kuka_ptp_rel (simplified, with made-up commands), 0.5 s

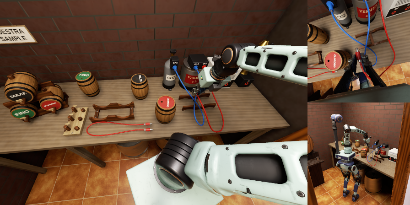R joints -30 -38 -71 134 -38 44 2, 269 -283 256, 36 -10 -93, -35 -94 -4, 16. Torso joints 370. Base. Head -26 52. Camera -12 102 700, 56 -27 -78, -44 -90 0

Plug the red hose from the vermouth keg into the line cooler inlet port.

PTP_REL {A1 -0.24, A2 -4.69, A3 -6.11, A4 -15.02, A5 -0.90, A6 10.92, A7 -8.28}
GRIP(0.0)
